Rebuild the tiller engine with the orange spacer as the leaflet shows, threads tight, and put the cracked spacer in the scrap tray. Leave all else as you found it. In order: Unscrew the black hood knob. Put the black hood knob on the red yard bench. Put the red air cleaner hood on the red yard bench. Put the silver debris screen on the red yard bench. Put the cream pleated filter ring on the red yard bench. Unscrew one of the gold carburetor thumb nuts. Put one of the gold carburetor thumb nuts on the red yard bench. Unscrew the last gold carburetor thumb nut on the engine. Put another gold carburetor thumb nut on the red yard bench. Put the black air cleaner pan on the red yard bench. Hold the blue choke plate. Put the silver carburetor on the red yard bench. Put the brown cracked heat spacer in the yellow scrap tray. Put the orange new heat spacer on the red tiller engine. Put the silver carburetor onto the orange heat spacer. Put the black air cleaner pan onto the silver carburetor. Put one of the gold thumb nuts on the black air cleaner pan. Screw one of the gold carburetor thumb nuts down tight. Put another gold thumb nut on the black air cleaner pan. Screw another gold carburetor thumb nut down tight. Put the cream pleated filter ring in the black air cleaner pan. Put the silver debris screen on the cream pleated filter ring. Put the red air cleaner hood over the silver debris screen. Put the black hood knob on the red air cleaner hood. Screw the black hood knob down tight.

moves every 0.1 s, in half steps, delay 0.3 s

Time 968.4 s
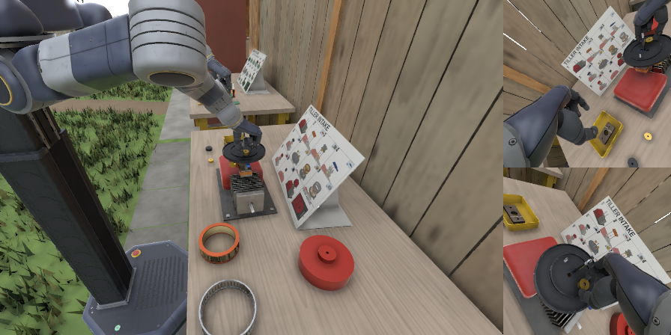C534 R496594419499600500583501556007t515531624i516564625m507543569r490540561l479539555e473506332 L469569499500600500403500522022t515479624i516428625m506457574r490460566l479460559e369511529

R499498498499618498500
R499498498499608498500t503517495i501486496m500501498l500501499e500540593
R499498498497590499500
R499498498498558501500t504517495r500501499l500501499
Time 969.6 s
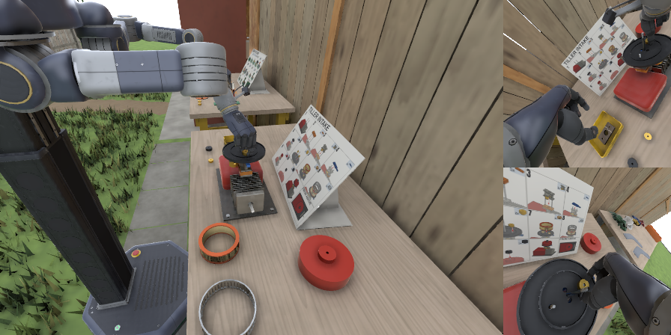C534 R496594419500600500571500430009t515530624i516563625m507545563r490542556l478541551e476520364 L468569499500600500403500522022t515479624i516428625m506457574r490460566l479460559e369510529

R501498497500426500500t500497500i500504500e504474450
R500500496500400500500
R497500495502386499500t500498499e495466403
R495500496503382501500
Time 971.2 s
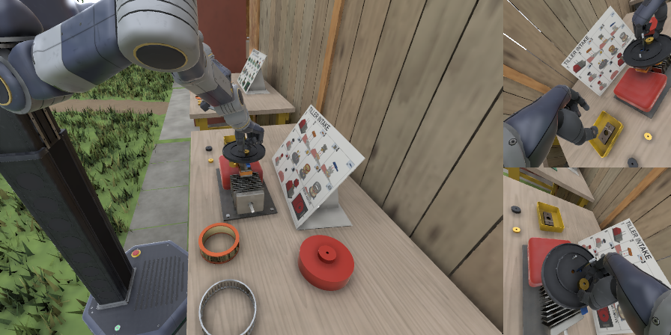C534 R496594419500600500552500585010t515529624i516566625m506544574r490540566l479539559e471500331 L469569499500600500403500522022t515479624i516428625m506457574r490460566l479460559e369511529

R498498497500592500500t503512497i502485496m500500497
R499498498499606498500t503513496i502484495m500500497r500500497l500500498
R499498498499614498500t503514496m500500497r500501497l500500498e520532601
R499498498499618498500m500500497l500500498
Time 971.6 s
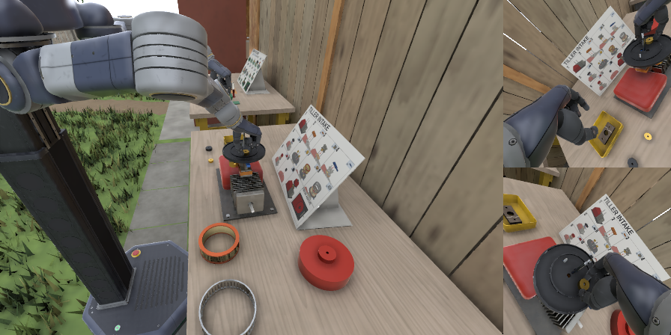C534 R496594419499600500585501552008t514531623i516564625m506544569r490540561l479540555e473511330 L469569499500600500403500522022t515479624i516428625m506457574r490460566l479460559e369511529

R499498498497616499500t502512497i502490497e504522609 Le503502501
R499498498497600499500t501504499i500497499m500500501r500499501l500500501
R499498498497572499500t501500500i500501500m500500502e494516565
R500498496498514501500t501498500i499503500
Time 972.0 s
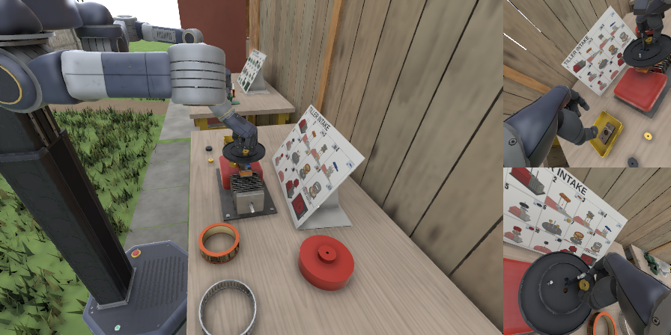C534 R496594419500600501595500470008t514530624i515562625m506544566r490541558l479540553e477520349 L468569499500600500403500522022t515479624i516428625m506457574r490460566l479460559e369510529

R500498496500454500500t501497500i500504500
R500498496500412500500e504470436
R498500497500390500500 Le501504502
R496500498500382500500e492466398
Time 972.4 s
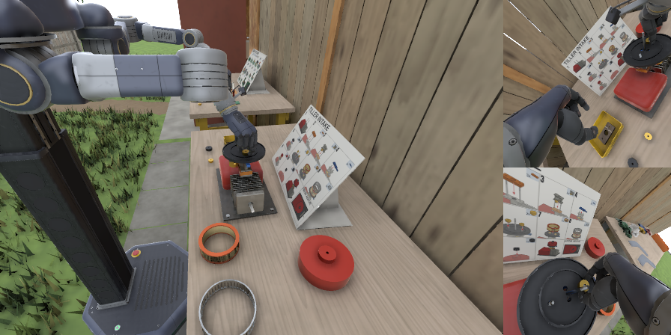C534 R496594419500600500581500442012t514527624i515565625m506544567r490540559l478540554e477522361 L469569499500600500403500522022t515479624i516428625m506457574r490460566l479460559e369511529

R496500498500384500500m500500501r500500501l501500501e484470401
R497496499501396502500t501500500i500501500m500499503r500501503l501499502
R496498498501408502500t501499500m500500505r500501503l500499504e481474436
R498500497503418501500t501504500i500497500m500500506r500500505l500500505e482462461
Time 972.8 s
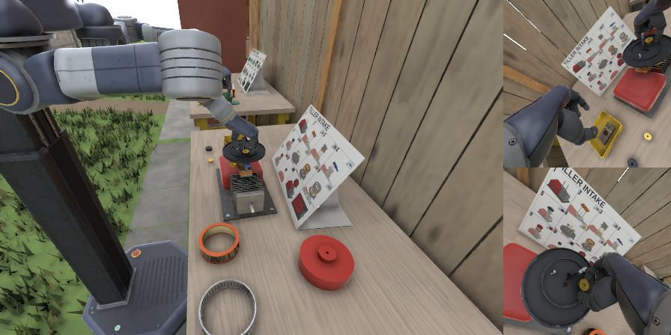C534 R496595419500600499598500519015t514525624i515567625m506544567r490540560l478540554e476515343 L469569499500600500403500522022t515479624i516428625m506457574r490460566l479460559e369511529

R499498498503434501500e488456489
R500496500503450501500i500501500e492462503
R500496500502460499500t500500501i500499500
R499498498502490499500t500502499i500495499m500500499l500500499
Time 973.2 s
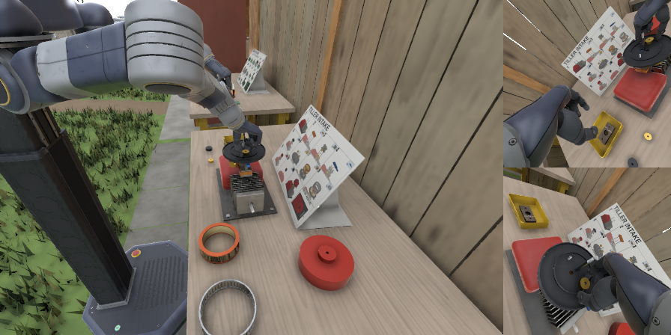C534 R496595418500600499565501576013t515527624i515568625m506543573r490540565l479539559e472508329 L469569499500600500403500522022t515479624i516428625m506457574r490460566l479460559e369511529

R498500497500524500500t500508498i501489498m500500497r500500498l500500497e502504503
R498500497500540500500t501515495i502484495m500500497r500500497l501500497
R499500498500556500500t501514496i502484495m500500497r500500497
R499498498500572500500t502513496i502484495m500500497r500500497l501501498e515534526
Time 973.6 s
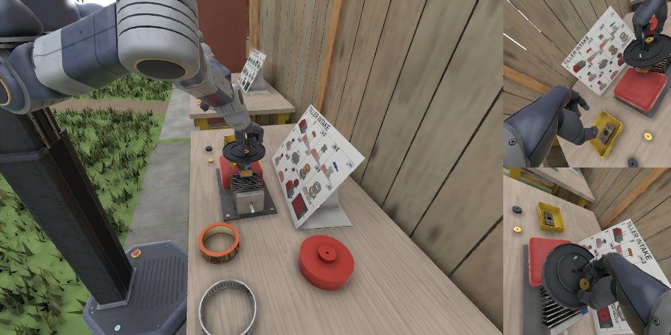C534 R496594419500600500551500586010t515530624i515566625m506543573r490540566l478539559e471503329 L469569499500600500403500522022t515479624i516428625m506457574r490460566l479460559e369511529

R499498498502582499500m500500497r500500497l500500498
R499498498500596500500m500500497r500500497l500500498e520530568
R501498497500610500500t502514496i502486496m500500497r500500497l500500498e518524595
R501498497499618498500
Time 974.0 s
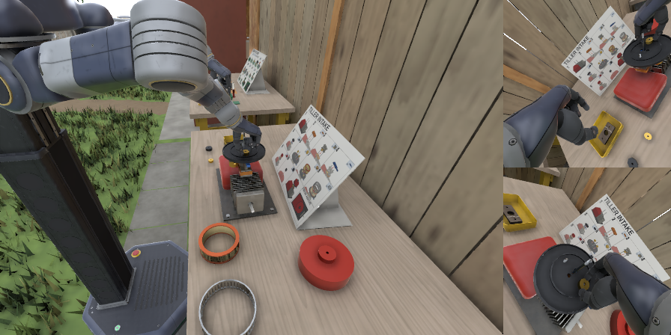C534 R496594419499600500584501554007t515531623i515564625m507543569r490540562l479540556e473508332 L468569499500600500403500522022t515479624i516428625m506457574r490460566l479460559e369511529

R501498497497618499500t503516495m500500497r500501498l500501498e505536608
R500498496497604499500
R500498496497584499500
R500498496500550500500i502488496m500501498r499501499l500501499
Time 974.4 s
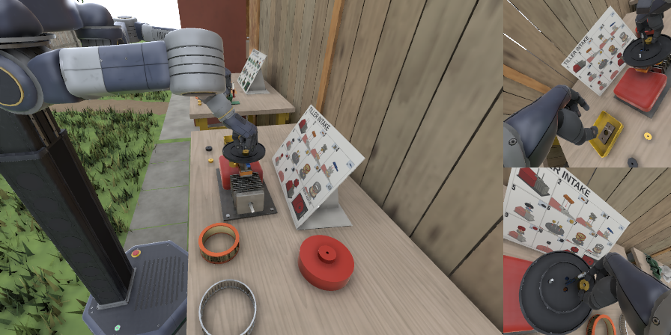C534 R496594419500600501597500474008t514530624i515563625m507544566r491540559l479540553e477515349 L468569499500600500403500522022t515479624i516428625m506457574r490460566l479460559e369511529

R500498496500520500500e499502517
hold
Rt504516495m500501500r500501499l500500499
Rt503514496i501489497
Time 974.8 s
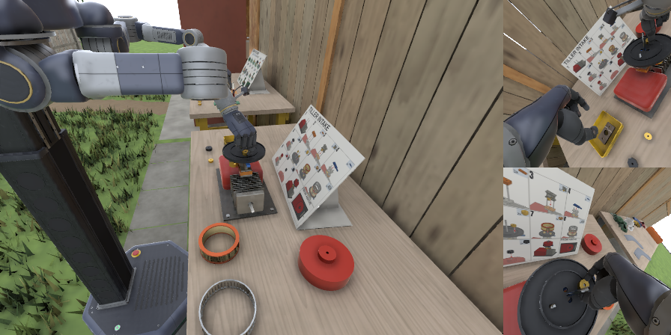C534 R496594419500600500571500430008t514530624i515563625m507544563r490541557l478541552e476522363 L469569499500600500403500522022t515479624i516428625m506457574r490460566l479460559e369511529

R501498497500496500500t501506499i501496499
R501498497500492500500t499500500i500501500m500499500r500499501l500500501
R500498496500474500500t500498500i500502500
R500500496500448500500t500497500i500503500e504478462
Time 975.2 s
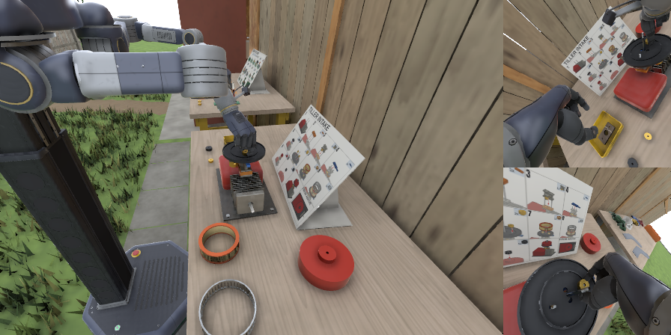C534 R496594419500600500571500429009t515530624i515563625m507545563r490542556l478542551e476521364 L469569499500600500403500522022t515479624i516428625m506457574r490460566l479460559e369511529

R501500497501418502500
R499500498501396502500e501466416
R498498497500384500500
R495498496500382500500e486472397
